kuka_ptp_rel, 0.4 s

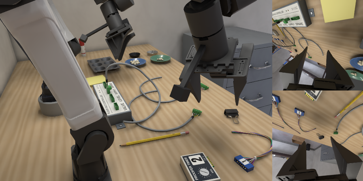R joints -2 -16 121 49 83 -40, 337 -316 878, 44 11 -89, -59 78 -19, 75. L joints 29 -22 132 42 70 14, 236 125 857, 21 -51 -83, 39 83 -40, 59. Camera 59 -631 1103, 27 85 -45, 94 -33 -5

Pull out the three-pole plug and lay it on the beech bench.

L: PTP_REL {A1 12.78, A2 -0.02, A3 -0.56, A4 -0.73, A5 1.93, A6 -14.82}
L: GRIP(47.0)
